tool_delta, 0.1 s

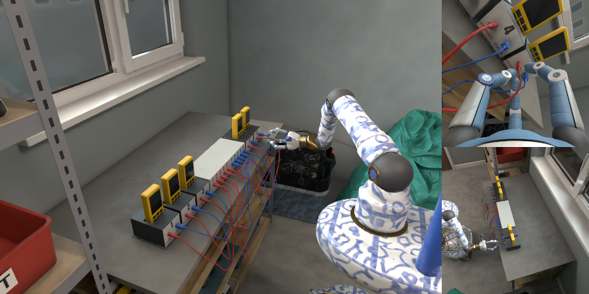R 218 687 1357, -89 14 43, 31 -49 81, 17, tips 0 -7 146, 24 14 148, -14 7 147. Base. Camera 1501, -2 47 88, 100 4 0

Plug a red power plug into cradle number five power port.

R496502502500500500501t500497500i499500500m500500500 B500500500
